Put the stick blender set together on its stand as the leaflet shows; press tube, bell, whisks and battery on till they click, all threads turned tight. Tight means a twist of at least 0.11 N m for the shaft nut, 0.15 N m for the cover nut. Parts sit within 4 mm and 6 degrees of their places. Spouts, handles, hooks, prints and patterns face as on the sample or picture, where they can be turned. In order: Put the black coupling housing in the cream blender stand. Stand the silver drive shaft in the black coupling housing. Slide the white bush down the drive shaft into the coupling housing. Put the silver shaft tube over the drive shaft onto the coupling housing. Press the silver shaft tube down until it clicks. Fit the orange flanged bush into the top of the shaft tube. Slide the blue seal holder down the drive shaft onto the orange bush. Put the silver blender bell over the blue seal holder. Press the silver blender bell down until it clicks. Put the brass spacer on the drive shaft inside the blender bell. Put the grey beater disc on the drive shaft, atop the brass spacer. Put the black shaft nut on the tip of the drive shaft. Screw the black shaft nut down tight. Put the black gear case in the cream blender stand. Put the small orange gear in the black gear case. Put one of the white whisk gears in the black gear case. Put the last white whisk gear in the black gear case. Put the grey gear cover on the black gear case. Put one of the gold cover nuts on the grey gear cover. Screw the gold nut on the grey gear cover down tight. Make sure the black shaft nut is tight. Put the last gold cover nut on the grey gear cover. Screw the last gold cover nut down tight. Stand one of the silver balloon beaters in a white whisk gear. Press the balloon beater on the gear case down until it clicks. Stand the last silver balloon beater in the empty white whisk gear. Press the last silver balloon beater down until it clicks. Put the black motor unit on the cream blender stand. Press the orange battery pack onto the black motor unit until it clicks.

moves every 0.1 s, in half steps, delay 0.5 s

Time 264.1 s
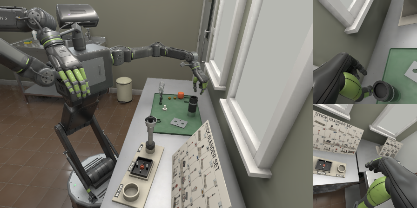C531 R432569392499600500577501436096t515488623i521606624m504606625r487607622l472604602e336524411 L571633518498600498437500578017t515475625i515431626m507456574r490459566l479461559e500584587

L513572564503502500500
L509572548
L506558528501500499500
L503540514
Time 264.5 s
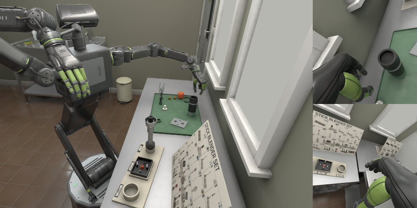C531 R432569392499600500577501436096t515488623i521606624m504606625r487607622l472604602e336524411 L576645538498600498437501578017t515475625i515431626m507456574r490459566l479461559e497586591

L500518506
L497504500
hold
hold
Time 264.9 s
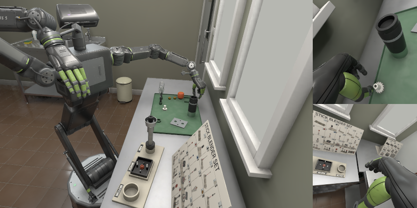C531 R432569392499600500577501436096t515488623i521606624m504606625r487607622l472604602e336524411 L579660549498600499437500578017t515475625i515431626m507456574r490459566l479461559e498589590

L497496500
hold
L497496497
L496494496
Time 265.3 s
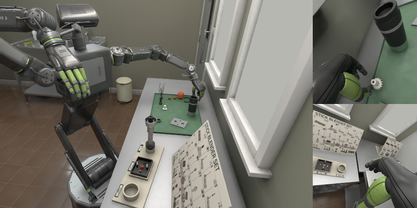C531 R432569392499600500577501436096t515488623i521606624m504606625r487607622l472604602e336524411 L579663549499600499437500578017t515475625i515431626m507456574r490459566l479461559e498589589

hold
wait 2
L496510501
L493524501501498499500
L494526500
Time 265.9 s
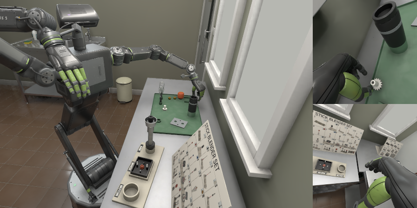C531 R432569392499600500577501436096t515488623i521606624m504606625r487607622l472604602e336524411 L579663549499600499437500578017t515475625i515431626m507456574r490459566l479461559e498589589

L497522500
L499518501
L497514500
L499506499
hold
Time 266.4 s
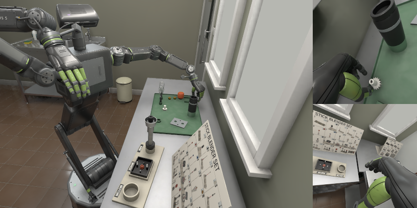C531 R432569392499600500577501436096t515488623i521606624m504606625r487607622l472604602e336524411 L578666549499600500437500577017t515475625i515431626m507456574r490459566l479461559e498590589

hold
Lt501493500i501508500
hold
Lt500494500i501508500
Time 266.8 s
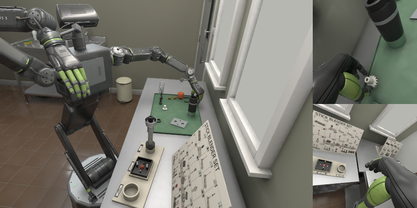C531 R432569392499600500577501436096t515488623i521606624m504606625r487607622l472604602e336524411 L578670549499600500437500577017t515475625i515431626m507456574r490459566l479461559e499591588

Lt500495500i501508500
Lt500495500i501507500
Lt500499500i500505499
Lt500495498i500507497r500500499
Lt501492497i501509496m500500497r500500497l500500498
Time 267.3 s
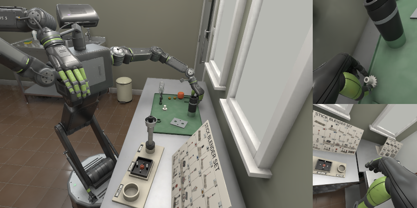C531 R432569392499600500577501436096t515488623i521606624m504606625r487607622l472604602e336524411 L578671549499600500436500577008t515470625i516437626m507456574r490459566l479461559e499592588

Lt501490497i501507497l501500497
Lt501490497i501508498m500500497r500500497
Lt501491498m500500497r500500497l501499497
Lm500500497
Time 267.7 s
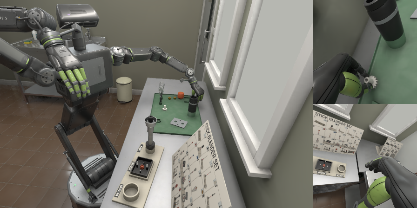C531 R432569392499600500577501436096t515488623i521606624m504606625r487607622l472604602e336524411 L578670549499600500436500577005t515469625i516442626m507456574r490459566l479461559e499591588

Lm500500497r500500497l500500498
L497494500m500500497r500499497l500500498
L497478500
L499458499m500500497l500499499
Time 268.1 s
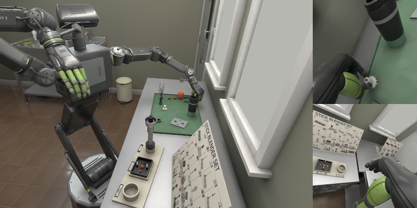C531 R432569392499600500577501436096t515488623i521606624m504606625r487607622l472604602e336524411 L578671549499600500436500577003t515467624i516442626m507456571r490460562l479461556e499591588

L497438500
L497428500m500499498r500499499l500499499
L496438499
L497454500
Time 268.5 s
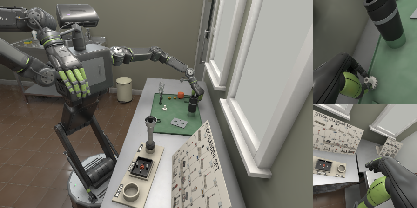C531 R432569392499600500577501436096t515488623i521606624m504606625r487607622l472604602e336524411 L578670549499600500436500577003t515468625i516442626m507456567r490459559l479460554e499591588

L499474499
hold
L497498500
hold
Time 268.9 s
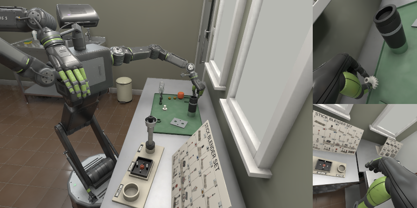C531 R432569392499600500577501436096t515488623i521606624m504606625r487607622l472604602e336524411 L578657549499600500436500577004t515468625i516442626m507455564r490458558l478459553e496587591

hold
hold
B500497502
B502489506
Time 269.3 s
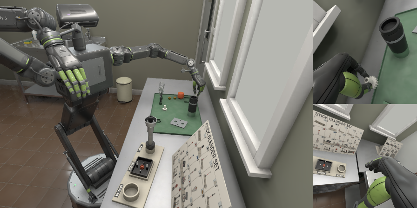C531 R432569392499600500577501436096t515488623i521606624m504606625r487607622l472604602e336524411 L578653549499600500437500577004t515468625i516442626m507455564r490458558l478459552e496587592

B505478513
B507467519
B509457525
B511449529
B512443533
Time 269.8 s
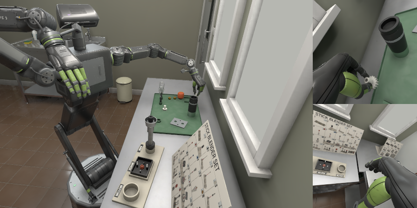C531 R433569392499600500578501437096t515488623i521606624m504606625r487607622l472604602e336524409 L577654550499600499436500577004t515468625i516442626m507455564r490458558l478459552e494587591

B513440535
B514438536
B514439536
B513443534
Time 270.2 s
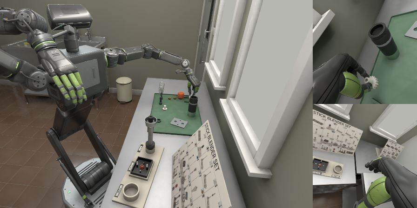C531 R431569377499600500582501443096t515488623i521606624m504606625r487607622l472604602e334525388 L565653546499600500431500572004t515468625i516442626m507455564r490458558l478459552e479587582

B511448531
B509456526
B507464521
B505475514
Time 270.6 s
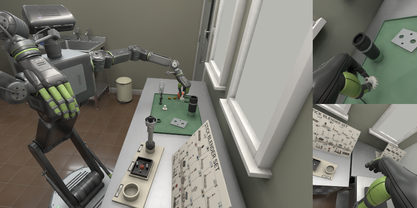C531 R433569357499600500588501452096t515488623i521606624m504606625r487607622l472604602e335524358 L547653539499600500423500564004t515468625i516442626m507455564r490458558l478459552e458587566

B503486508
hold
hold
hold
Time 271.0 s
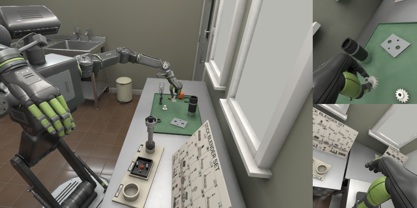C531 R435570341499600500591501459096t515488623i521606624m504606625r487607622l472604602e338524335 L534652532499600500418500557004t515468625i516442626m507455564r490458558l478459552e444587552

hold
hold
hold
hold
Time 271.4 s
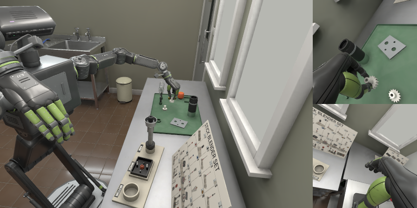C531 R436569340499600500592501461096t515488623i521606624m504606625r487607622l472604602e339524332 L532653532499600500417500556004t515468625i516442626m507455564r490458558l478459552e441587550

Lt502491498
hold
hold
L501484479
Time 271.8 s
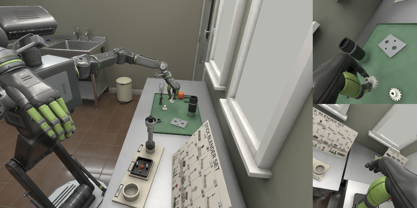C531 R436570340499600500592501461096t515488623i521606624m504606625r487607622l472604602e339524331 L532653532499600500417500556004t515468625i516442626m507455564r490458558l478459552e441587550

L504470456
L513458433
L522452418
L528450409
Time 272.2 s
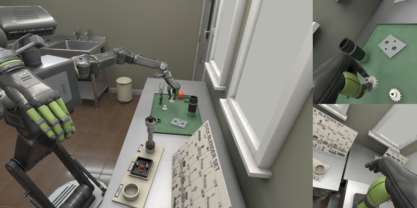C531 R437569340499600500592501461096t515488623i521606624m504606625r487607622l472604602e339524331 L532653532499600499417500556004t515468625i516442626m507455564r490458558l478459552e441587550

L528452409500498500500
L524452411
L519452407499500499500
L515452405499500499500
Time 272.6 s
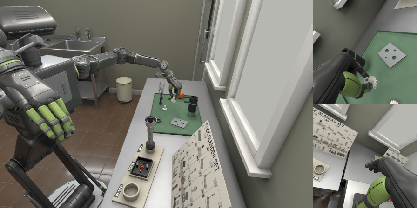C531 R436569340499600500592501461096t515488623i521606624m504606625r487607622l472604602e339524331 L535645519499600500417500556004t515468625i516442626m507455564r490458558l478459552e444587548

L512454405
L508454404e539486463
L501456402500498500500
L494458404
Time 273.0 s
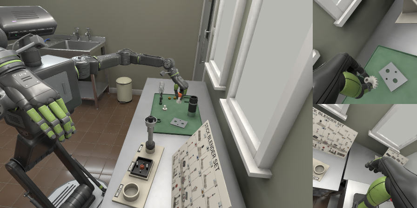C531 R437569340499600500592501461096t515488623i521606624m504606625r487607622l472604602e339524332 L541636500499600499417500556004t515468625i516442626m507455564r490458558l478459552e452587542

L488462404
L481462402499500499500
L474464404
L466468407e524480462
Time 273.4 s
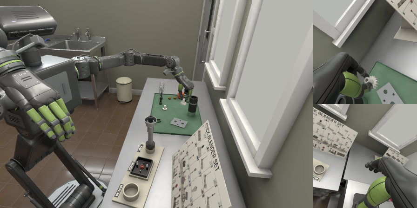C531 R437569340499600500592501461096t515488623i521606624m504606625r487607622l472604602e339524332 L543626478499600499416500555004t515468625i516442626m507455564r490458558l478459552e461585534

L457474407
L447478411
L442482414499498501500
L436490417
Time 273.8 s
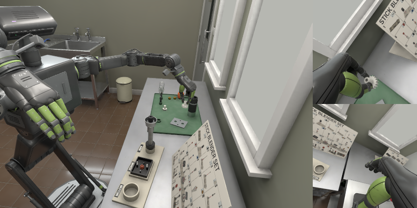C531 R436570340499600500592501461096t515488623i521606624m504606625r487607622l472604602e339524332 L540619458500600499416500555004t515468625i516442626m507455564r490458558l478459552e467583525

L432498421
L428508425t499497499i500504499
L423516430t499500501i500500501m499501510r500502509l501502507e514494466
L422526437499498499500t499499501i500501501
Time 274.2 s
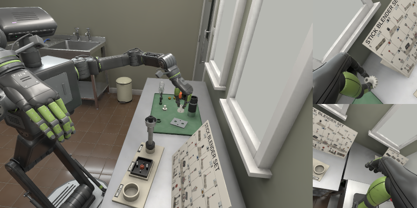C531 R436569340499600500592501461096t515488623i521606624m504606625r487607622l472604602e339525332 L529614438499600499416500554004t515467625i516442626m507455564r490458558l478459552e472579517

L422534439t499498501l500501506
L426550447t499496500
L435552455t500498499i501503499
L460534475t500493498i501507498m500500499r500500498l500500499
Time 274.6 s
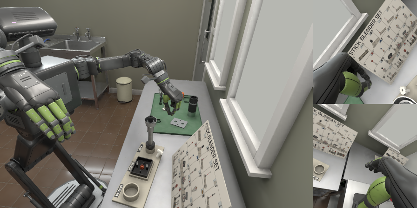C531 R436569340499600500592501461096t515488623i521606624m504606625r487607622l472604602e339525332 L514616421499600499416500554000t516462624i517449625m507456566r490459559l479460554e475578510

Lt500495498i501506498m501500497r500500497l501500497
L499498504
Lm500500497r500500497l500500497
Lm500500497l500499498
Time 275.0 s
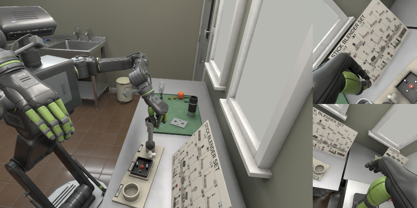C531 R436570340499600500592501461096t515488623i521606624m504606625r487607622l472604602e339524332 L498626409500600498415501553000t515461625i517448626m506456574r490460566l479461559e478582501

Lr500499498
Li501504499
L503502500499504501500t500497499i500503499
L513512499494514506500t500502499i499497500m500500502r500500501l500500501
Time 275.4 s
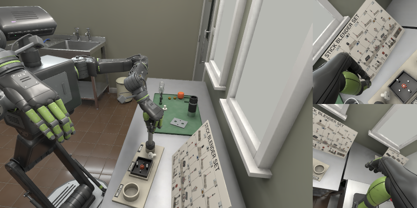C531 R436570340499600500592501461096t515488623i521606624m504606625r487607622l472604602e339524332 L497627409500600498415501553000t515461624i517449625m507456571r490460563l479461556e478583500

L523522497487524510500t500510500i498487501m500500504r500500502l500500502
L530528493484526513500t500512500i498480501m500500505l500500503
L535530490484526516500i499486499r499500502l500500502
L535534487486526517500r499500502l500500502
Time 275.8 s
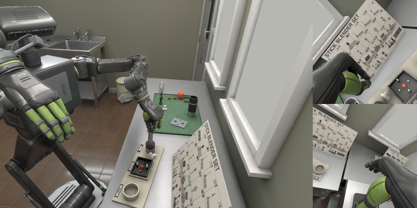C531 R436570340499600500592501461096t515488623i521606624m504606625r487607622l472604602e339524332 L497628408499600498416501554000t515460624i517449625m506456569r491459561l479460555e478583500

L535540490485524518500r500500502
L531548494483524520500r500500502l500501501
L524554504485522521500
L513558516485520521500
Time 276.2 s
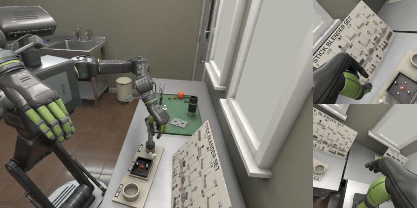C531 R436569340499600500592501461096t515488623i521606624m504606625r487607622l472604602e339524332 L503634406488599489427499569012t515472624i515434626m506456574r490459564l479460558e477588504

L502558527485520524500
L493554535486520526500
L485550538489520525500
L482548538490522524500
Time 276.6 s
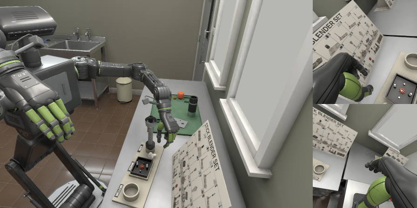C531 R436570340499600500592501461096t515488623i521606624m504606625r487607622l472604602e339524332 L509644404470594482441497581014t515474624i515433625m507456574r490459566l478461559e477597502

L482542533492522523500
L489536523494518520500
L494526511497514514500
L496512504499508507500
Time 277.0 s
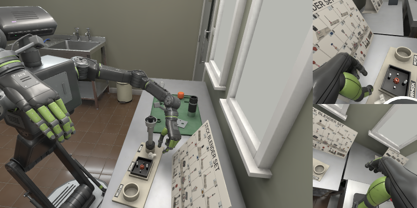C531 R436570340499600500592501461096t515488623i521606624m504606625r487607622l472604602e339524332 L508656411450584478454496589014t515474624i515433625m507456574r490459566l478461559e474608501

hold
hold
hold
hold
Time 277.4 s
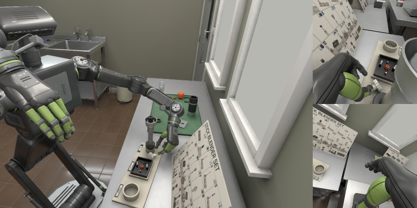C531 R436570340499600500592501461096t515488623i521606624m504606625r487607622l472604602e339524332 L505664416435574482467494594014t515474624i515433625m507456574r490459566l478461559e473614495

L500498503
L500500503
hold
L499498501
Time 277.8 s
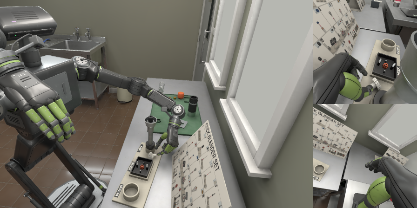C531 R436569340499600500592501461096t515488623i521606624m504606625r487607622l472604602e339524332 L505664416435574482468494595014t515474624i515433625m507456574r490459566l478461559e473614494

hold
hold
L494508500
L492518500
L489522500e497506500
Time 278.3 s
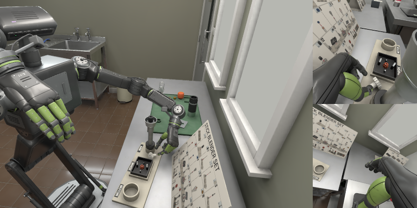C531 R436570340499600500592501461096t515488623i521606624m504606625r487607622l472604602e339524332 L505665417435574483468494595014t515474624i515433625m507456574r490459566l478461559e473614494

L489522500e497504500
L492520500
L492518500
L494514500499500499500
L496510499
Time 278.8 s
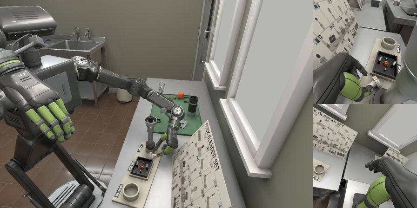C531 R436570340499600500592501461096t515488623i521606624m504606625r487607622l472604602e339525332 L504668416435574482468494595014t515474624i515433625m507456574r490459566l478461559e473615494

L494506497497498497500
L493502496496498496500
L496500499
L497500500499500499500t500499500
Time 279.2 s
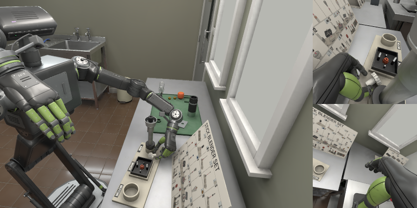C531 R436570340499600500592501461096t515488623i521606624m504606625r487607622l472604602e339524332 L503672416435574482468495595014t515474624i515433625m507456574r490459566l478461559e472617493

Lt500494499i500504499m500500499r500500499l501500499
Lt501492499i501506499m500500497r500500497l501500497
hold
Lm500500497r500500497
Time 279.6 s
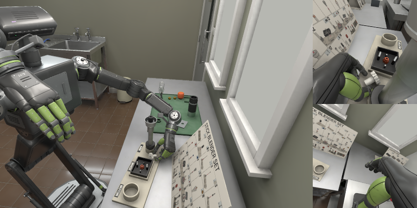C531 R436569340499600500592501461096t515488623i521606624m504606625r487607622l472604602e339524332 L502673415436575480467497595014t515474624i516433625m507456574r490459566l478461559e471618494

Lt500496499i500502500m500500497r500500497l500500498
Lt499498499i499501500m500500497l500499498
L499498501500498500500t499499500i499500500m500500497r500499497
L499498501500492500500
L499498504500486500500r500499499
